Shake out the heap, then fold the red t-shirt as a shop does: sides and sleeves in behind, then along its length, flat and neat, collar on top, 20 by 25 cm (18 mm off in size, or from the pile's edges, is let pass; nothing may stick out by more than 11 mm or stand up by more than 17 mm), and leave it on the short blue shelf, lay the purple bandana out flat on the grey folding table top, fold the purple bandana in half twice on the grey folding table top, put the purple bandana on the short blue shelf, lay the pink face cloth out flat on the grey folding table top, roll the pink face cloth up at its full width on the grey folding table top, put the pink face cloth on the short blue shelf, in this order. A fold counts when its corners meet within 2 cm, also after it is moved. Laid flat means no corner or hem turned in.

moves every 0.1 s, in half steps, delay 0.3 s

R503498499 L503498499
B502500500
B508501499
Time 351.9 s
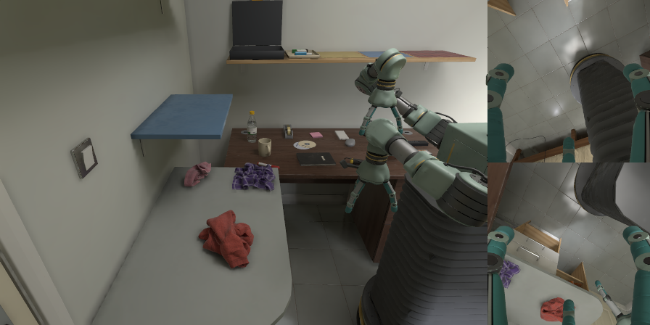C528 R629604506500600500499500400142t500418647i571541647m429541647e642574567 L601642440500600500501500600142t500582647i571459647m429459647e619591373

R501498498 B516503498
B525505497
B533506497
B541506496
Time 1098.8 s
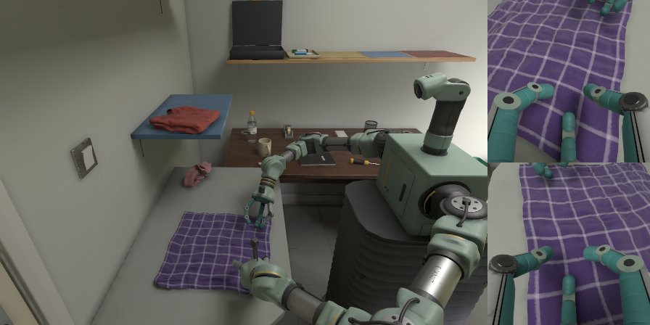C528 R512684464468564430427530561043t500470647i526515647m475515646e580644555 L503684410480565573582470549042t500530647i526485647m476486646e567630322

R531500510m495500501 L539502512
R531500510 L539502512m493501501
R531500510500498500500m495500501 L539502512
R531498510 L538502509m493501501
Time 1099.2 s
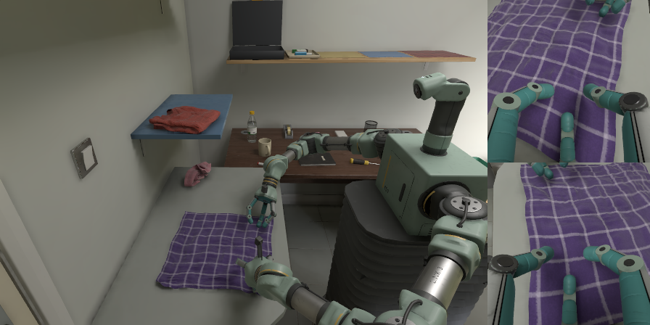C528 R515684465468564430427530561043t500470647i526515647m476515646e582644557 L506684411479564574582471549043t500530647i526485647m476484646e568630320

R531500510m494500501 L538502509m493501501
R531500510500500500500 L538502509
R531500510 L539502512m492501501
R532500508 L539502512
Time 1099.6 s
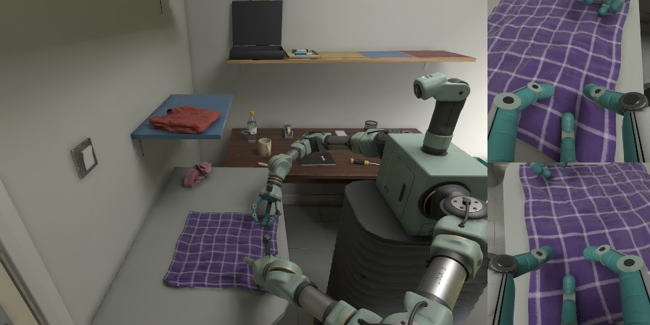C528 R520684467469564430426530560043t500470647i526515647m475515647e585643560 L512684413479564574582471549043t500530647i526485647m476484646e570629318

R532500508m494501501 L539502512
R531498510 L540502510m492500501
R531500510 L540502510
R531500510m493501500 L538502509
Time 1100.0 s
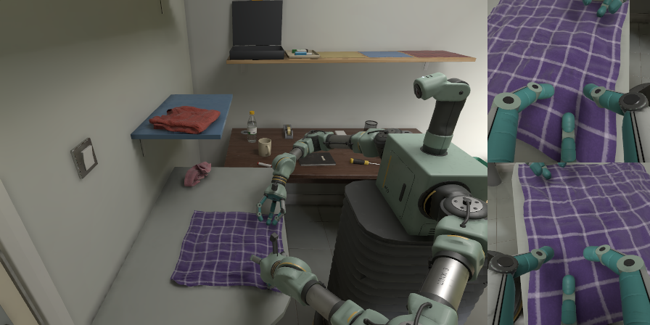C528 R524684468469564430426529560043t500470647i526515647m475515647e589643563 L517684415479564574582471549043t500530647i526485647m475485647e571628317

R532500508500500500500 L540502510
R532500508 L540502510m492501501
R531500510 L540502510
R531500510m493501501 L539502512
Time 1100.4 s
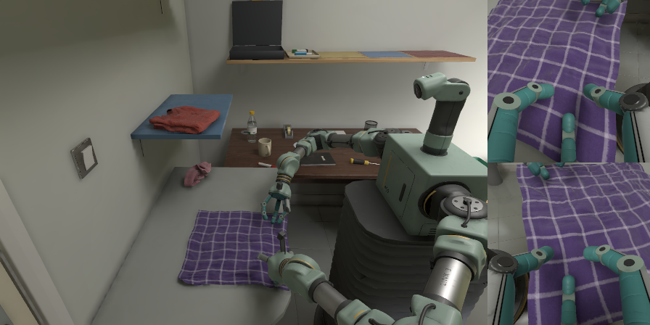C528 R529684470469564430426529560044t500470647i526515647m475515647e592643565 L523684416479564574582471549044t500530647i526485647m474485647e572627316

R531500510 L537504511
R527500508 L534502509
R521500507 L527502508
L519502506m493500501
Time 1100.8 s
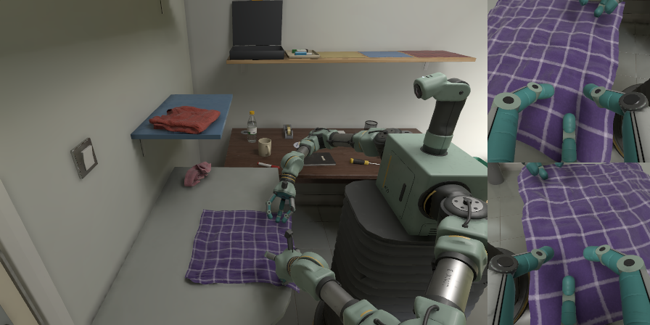C528 R534684471469564430426529560044t500470647i526515647m474515646e596642568 L529684417479564574582471549044t500530647i526485647m473485647e574627315

Rm494501502 Lm494500501
R504500500
hold
R503500499
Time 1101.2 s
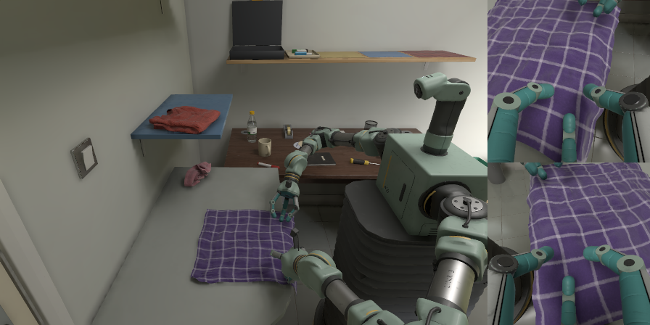C528 R537684472469565430426529560044t500470647i526515647m474515646e598641569 L533684419479564574582471549044t500530647i526485647m473485647e575628314

Rm494501501
hold
hold
Lm495500501
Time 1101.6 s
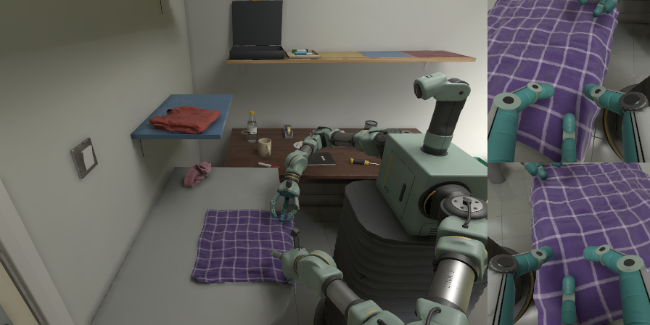C528 R538684472469565430426529560044t500470647i526515647m474515647e599641569 L533684419479565574582471549044t500530647i526485647m473485647e575628314

Rm494501500
hold
Lm495500500
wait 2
R503490504t500499500i502501500m493501501 L505492498503500499500t500501500i501499500m493500501
R505480507496502500500t500490500i509505500m485506500 L506482494504500500500t500510500i509495500m485495501
R506464515493502501500t500485500i513507500m479510500 L507468488508498502500t500515500i513493500m478491500
R507454520489502503500m481510499 L507456479511498501500i511494500m480489499
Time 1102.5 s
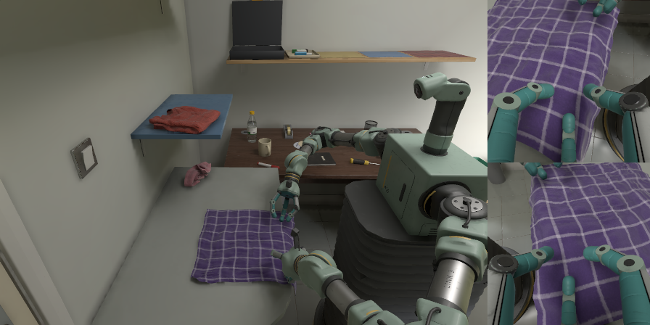C528 R538684472469565430426529560044t500470647i526515647m474515646e599641569 L533684419479565574582471549044t500530647i526485647m474485646e575628314

R510456533486502504500m494505500 L507458467513498500500m486491498
R514468542484502505500m504500500 L508466456516498500500m501498500
R517482548482502504500m507498500 L510482448520498502500m508502501
R518492551481502506500 L510492444519498503500m509503501
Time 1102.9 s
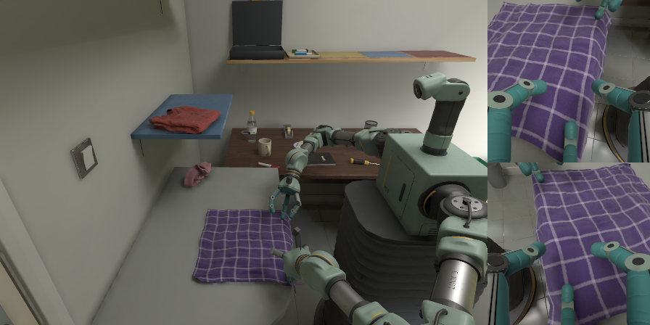C528 R538680474468562429426531560074t500457647i537521647m456523647e601639571 L533680417479562575582470548073t500543647i536479647m456478647e577627312

R520498552481502506500m503499500 L512500440519498503500m506502500
R521502553484502505500 L510500440519498503500
R521502553484502505500 L512502440520498502500
R522502551482502504500 L514502441520498502500
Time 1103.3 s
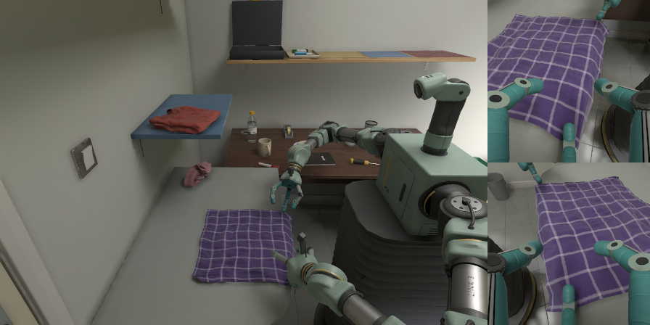C528 R541676481466554423426535558075t500455647i539522647m459523647e611637576 L535676409478554581582465546076t500545647i538478647m458476647e587627305

R525506550479502505500 L517506443521500503500
R527512547478502506500 L518512446520500504500
R527520542478502506500 L518520455520500504500
R526526535481500506500 L516524463519498503500e537532495
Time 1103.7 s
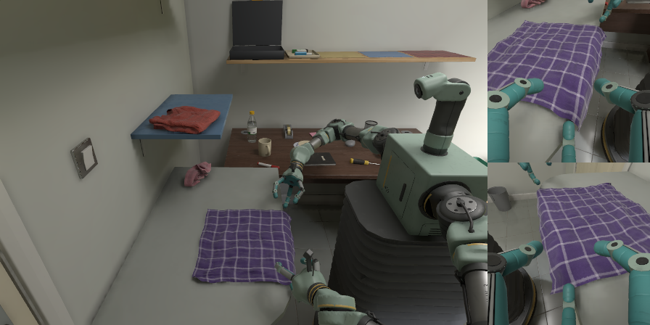C528 R544676490463545419426538555074t500455647i539522647m461523647e621636579 L536676399476545586581461543074t500545647i539478647m461477647e598630300

R521528528483500507500 L513528473519500503500e534548500
R517528519485500506500e524538493 L511530479517500502500e537568507
R512528511485500506500e526558487 L509532487515500501500e538582514
R510530508486500504500e532574479 L508532489512498502500e541586518
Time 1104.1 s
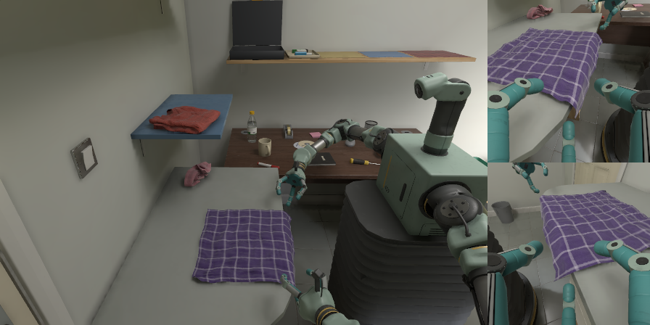C528 R548678497461535415425542551074t500455647i539522647m461523647e630637580 L539679392475535590582458539074t500545647i539478647m461477647e606634298

R507538504489502503500e528578474 L505540496511498501500e532584524
R505546498492502502500e523580470 L500546504508498502500e522584530
R501544485e513574468 L491546520506500501500e505582537
R498534474496500500500e504568468 L484536530504500500500e495574538
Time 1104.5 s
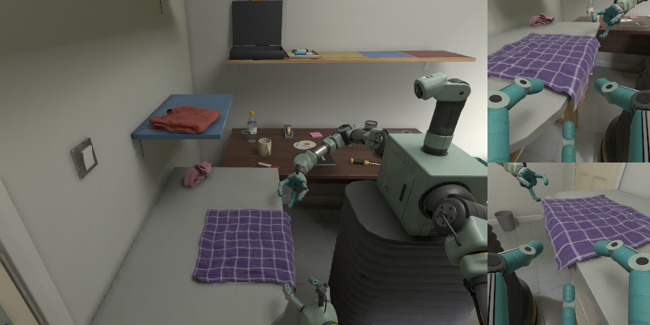C528 R550684500461525412424545547074t500455647i539522647m461523647e634644579 L540684388475525593582455535074t500545647i539478647m461477647e612646299

R494520469e498552474 L482522533e488556534
R495508472e495536479 L484508530e488538526
R497500480 L491500520
hold
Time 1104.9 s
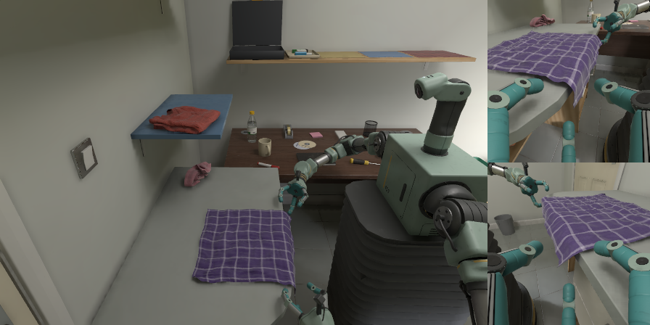C528 R550691498460521411424546546074t500455647i539522647m461523647e637657574 L539692391474521594583454533074t500545647i539478647m461477647e615659305

L501498503
hold
hold
hold
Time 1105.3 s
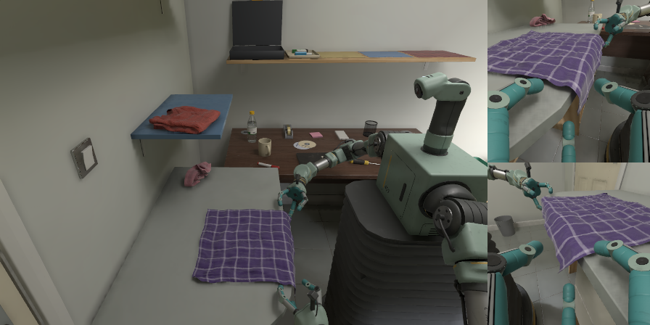C528 R550692495460521411424546545074t500455647i539522647m461523647e637662571 L537693394474521594582454533074t500545647i539478647m461477647e613664308

R500500496 L500496504
R499500493499500502500e498514492 L498496508
R498502487e498522487 L496494516
R497502485e497524485 L495494522
R495500479e493520487 L496494528
R495498479 L498496529
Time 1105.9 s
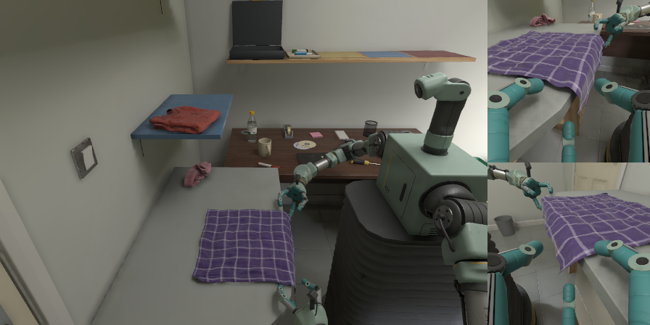C528 R549692494460521411424546545074t500455647i539522647m461523647e637662571 L536693395474521594582454533074t500545647i539478647m461477647e613664308

R495496479 L503498529
R498496483 L505498528
R498496483 L511498526
R500496484 L514496521
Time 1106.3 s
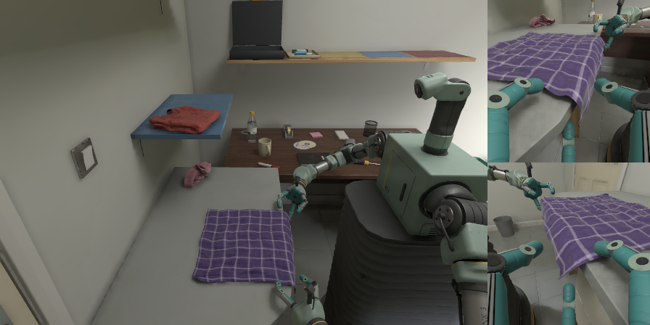C528 R549693492460520411423546545074t500455647i539522647m461523647e636665569 L536693399474521594582454533074t500545647i539478647m461477647e611665310

L517496514
R502498492 L517498507
hold
R501498498
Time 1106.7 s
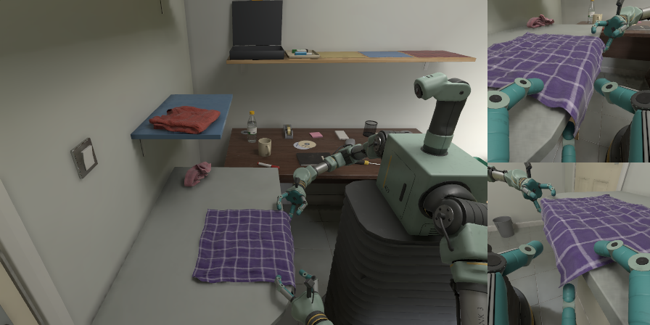C528 R548693488460520411424546545074t500455647i539522647m461523647e635666568 L537692404474521594582454533074t500545647i539478647m461477647e610667311

hold
hold
hold
R503496499502500501500t500504500i496498500m504498500 L507498499t500496500i496502500m504502500
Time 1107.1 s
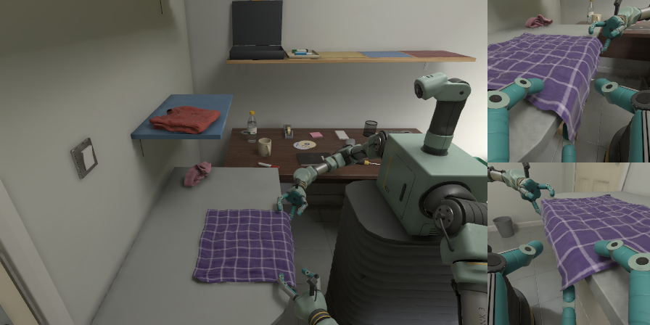C528 R548693487460520411423546545074t500455647i539522647m461523647e635667568 L538693405474521594582454533074t500545647i539478647m461477647e611666310

Rt500505500m504497500 L512498500499498502500t500495500m504503500
Rt500505500i495498500m504497500 Lt500495500i495503500m504503500
Rt500505500i495497500m504497500 Lt500494500i495503500m504503500
Rt500505500i495497500m504497500 L504496500t500494500i495503500m504502500
Rt500506500i495497500m505498500 Lt500494500i495503500m505502500
